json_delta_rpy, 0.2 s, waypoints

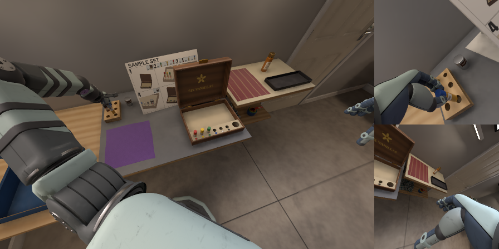R 458 -276 383, -1 -1 -100, 100 0 -1, 81, tips 13 -10 103, 18 89 104, 3 90 105, -11 90 102. L 403 633 112, -1 -1 -100, -63 -78 1, 10, tips 13 -27 104, 20 -49 105, 5 -50 105, -9 -34 52. Base. Head 24 55. Camera 119 32 650, 52 23 -82, 41 -91 0

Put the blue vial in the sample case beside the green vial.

{"right": {"position": {"x": 0.1, "y": -1.0, "z": -0.1}, "rotation": {"roll": 0.1, "pitch": 0.0, "yaw": 0.0}}, "left": {"position": {"x": 4.7, "y": -19.4, "z": 40.9}, "rotation": {"roll": -0.1, "pitch": 0.1, "yaw": -1.0}, "grip": 0.00, "thumb": {"thumb_x": 1.0, "thumb_y": -16.1, "thumb_z": -5.7}, "index": {"index_x": -1.8, "index_y": 9.3, "index_z": -2.8}, "middle": {"middle_x": -0.2, "middle_y": 8.0, "middle_z": -3.6}, "ring": {"ring_x": 0.0, "ring_y": 0.0, "ring_z": -2.0}}, "base": {"forward": 0.0, "left": -0.1, "turn_left": 0.0}}
